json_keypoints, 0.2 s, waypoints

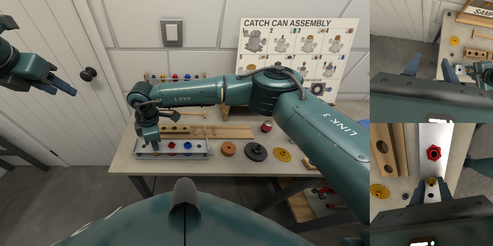R 407 111 59, 0 0 -100, -96 -29 0, 31. L 442 347 263, 49 -4 -87, -10 -100 -1, 50. Base. Head 0 46. Camera 110 0 472, 70 0 -72, 0 -100 0
{"right": {"points": [406.9, 110.7, 179.2, 431.6, 117.9, 59.3, 382.9, 103.1, 59.1]}, "left": {"points": [382.8, 351.7, 366.9, 438.6, 312.2, 262.2, 445.3, 381.8, 262.9]}, "base": [0.0, 0.0, 0.000], "head": [0.000, 0.798]}

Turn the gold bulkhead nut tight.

{"right": {"points": [406.8, 110.1, 179.1, 430.0, 121.0, 59.1, 384.3, 98.9, 59.0]}, "base": [-0.2, -0.1, 0.000], "head": [-0.002, 0.797]}
